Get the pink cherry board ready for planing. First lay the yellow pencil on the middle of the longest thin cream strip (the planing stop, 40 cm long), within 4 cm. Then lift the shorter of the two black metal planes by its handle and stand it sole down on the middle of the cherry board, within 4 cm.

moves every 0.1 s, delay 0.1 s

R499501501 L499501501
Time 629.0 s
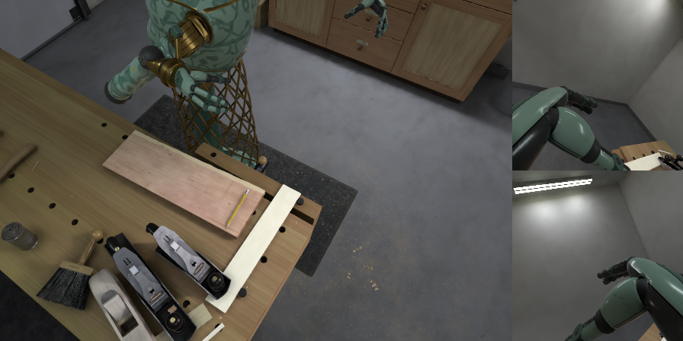C557 R486633382597523494499477403081t513490603i518589604m503590605e407670421 L576646459438527426422491562080t513510603i518411604m503411605e552630551

Rm500499500
Ri498500500m500484499
Ri496500500m500463488
Ri496500500m501452468
Ri497500500m502463463
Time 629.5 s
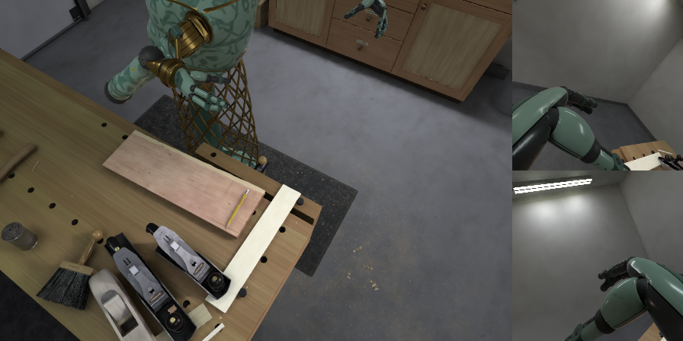C557 R486633382597523494499478403070t513490603i515589604m504554594e407670421 L576646459438527426422491562080t513510603i518411604m503411605e552630551

Rm502482471
Rm501495487
Rm500498494
Rt500501500m500500496
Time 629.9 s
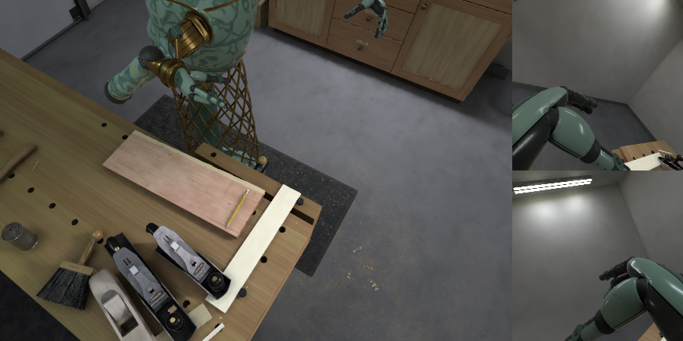C557 R486633382597523494499477403061t513490603i513589604m505537566e407670421 L576646459438527426422491562080t513510603i518411604m503411605e552630551

R500506500499499503500t500508501i499492501
R501515497497498508500t500511498i499489497
R503527494494496514500t500514492i500487493
R505538490492495520500t500513487i500488487
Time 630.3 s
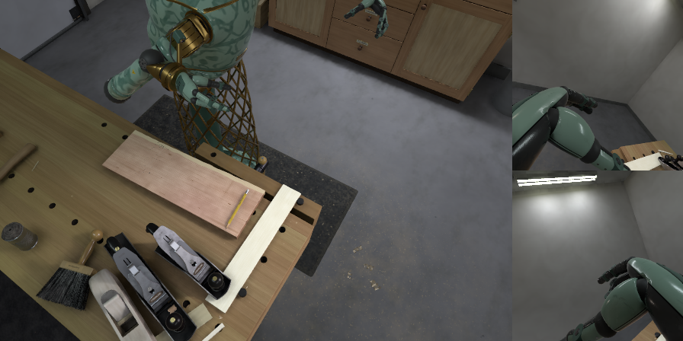C557 R487640380594534496505473404044t513501602i513577602m505537563e407670422 L576646459438527426422491562080t513510603i518411604m503411605e552630551

R506546488490494525500t500510488i501490489
R507550487489492528500t500511493i500490494
R507551488489491529500t501510497i501490498
R505551489489490529500t501511499i501489500
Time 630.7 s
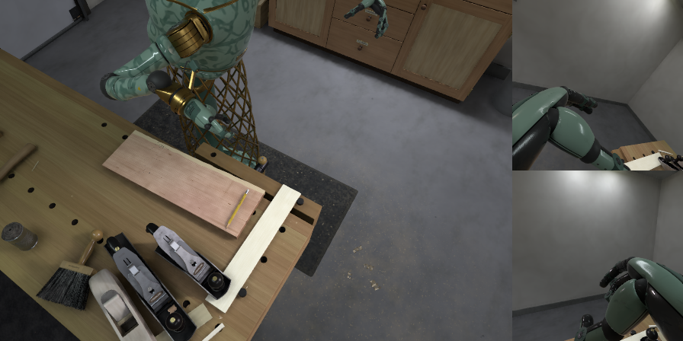C557 R489663374573568497529465411024t513514591i513564592m505537563e406665420 L576646459438527426422491562080t513510603i518411604m503411605e552630551

R504550490488489528500t500503499i500497499m500500499
R504549490489488528500t500509497i501492496m500500497
R504547491489487527500t500502500i500497500m500499500 L499500502
R503546492489487527500i501495499m500499500
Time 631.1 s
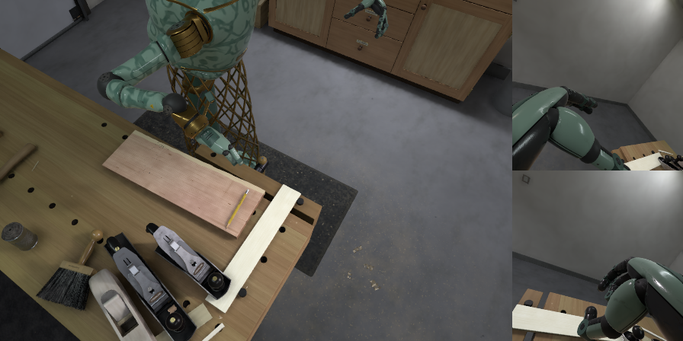C557 R491686369539592494559470425011t514523589i515555590m505537561e409659412 L576646459438527426422491562080t513510603i518411604m503411605e552630551

R502545493489486527500t501506498i502488496m500500499
R501544493490485526500t501500500i500499500m500500501
R501540494491485524500t501507498i501495499m500500499
R501534495492486521500t500498501i499507503m500500502
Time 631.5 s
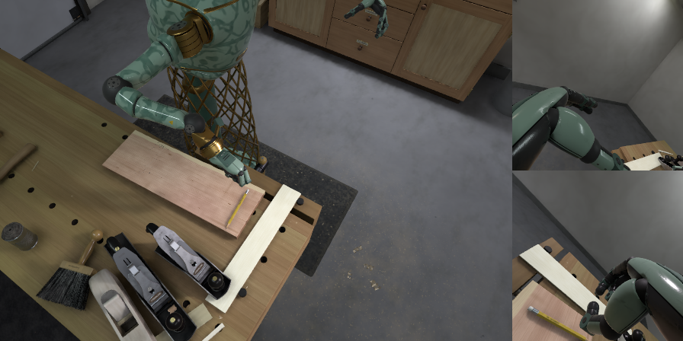C557 R490705365503599484583488445006t515525589i515550589m505536562e418653403 L576646459438527426422491562080t513510603i518411604m503411605e552630551

R500526497493490515500t500498501
R499517499496494510500
R499508500498497505500
R499503501
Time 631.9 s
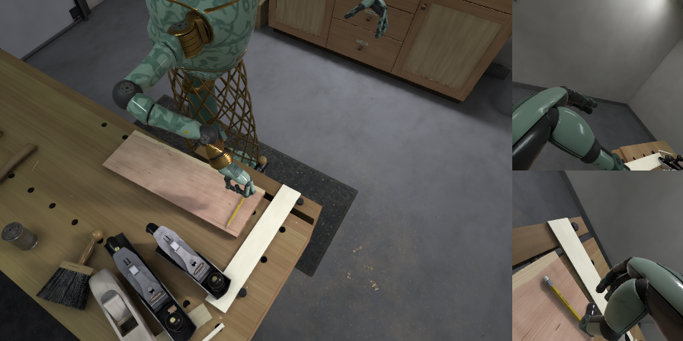C557 R490714363489597477589500455010t514523590i515555591m505536563e424652399 L576646459438527426422491562080t513510603i518411604m503411605e552630551

hold
R500500501500500500500
hold
hold
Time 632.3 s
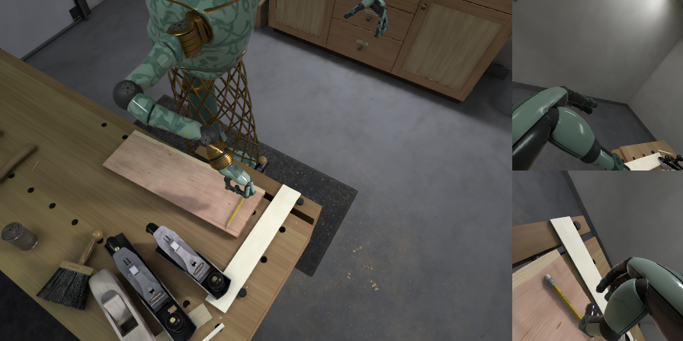C557 R490714363488597477590500456010t515523590i515555591m505536563e424652399 L576646459438527426422491562080t513510603i518411604m503411605e552630551

hold
R499500502
hold
R499500502
hold
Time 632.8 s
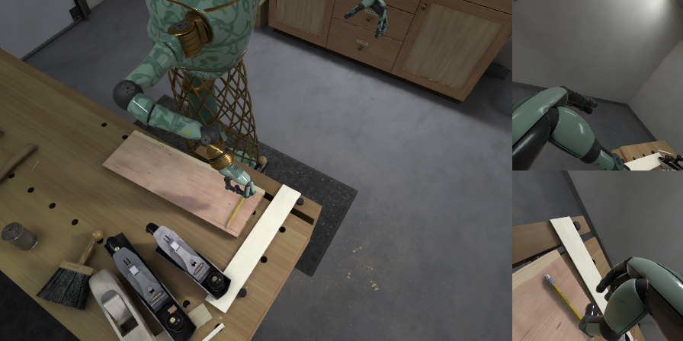C557 R490714363488597477590500456010t515523590i515555591m505536563e424652399 L576646459438527426422491562080t513510603i518411604m503411605e552630551

hold
R499508499
R497517495
R496522493
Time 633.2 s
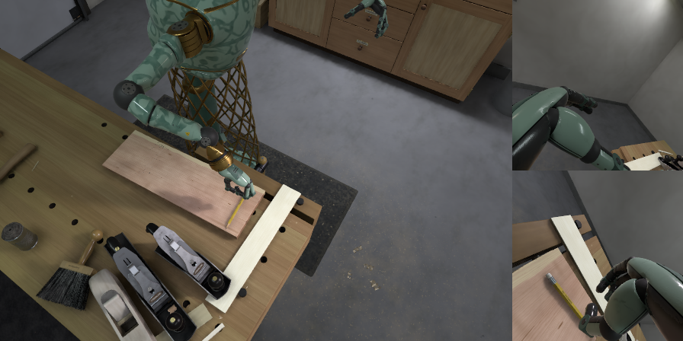C557 R489717362488597477590500455010t515523590i515555591m505536563e426652398 L576646459438527426422491562080t513510603i518411604m503411605e552630551

R496524493
R497521495
R498517498
R498514500
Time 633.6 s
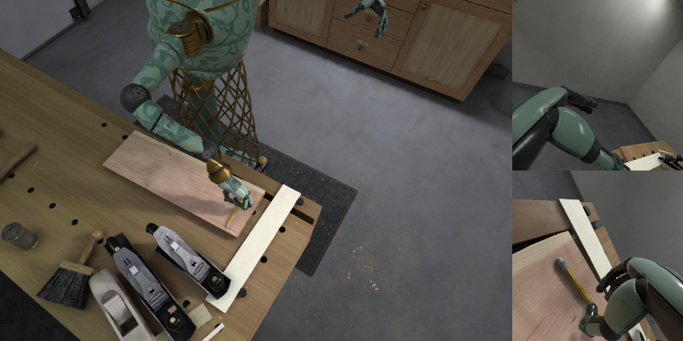C557 R488726359488597477590500456010t515523590i515555591m505536563e430652396 L576646459438527426422491562080t513510603i518411604m503411605e552630551

R499510500
R500505501
hold
R499503501t500500501i499501502
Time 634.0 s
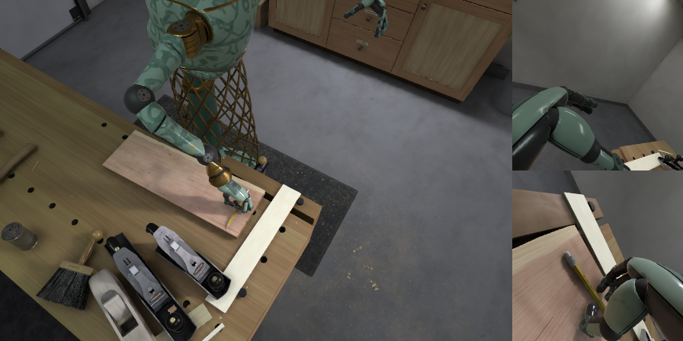C557 R488728359489597477590500455010t514523590i515555590m505536563e432652395 L576645460438527426422491562080t513510603i518411604m503411605e552630551

hold
Rt501503501i500498502
Rt500505500i500496501
hold
Rt500503500i500496501
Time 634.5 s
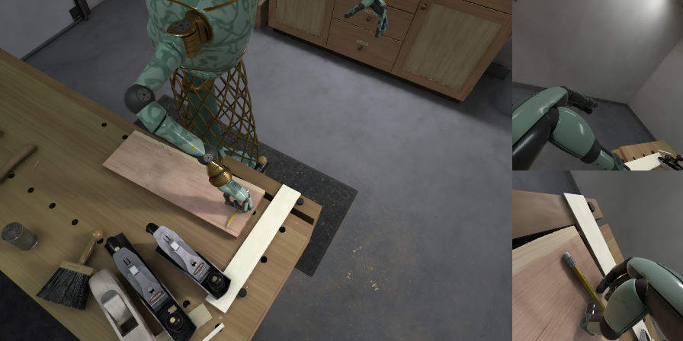C557 R488728359489597477590500456005t514527590i515553591m505536563e432653395 L576646460438527426422490562080t513510603i518411604m503411605e552630551

Ri500496501
Ri500496501
Rt500496500i500496501
Ri500496501
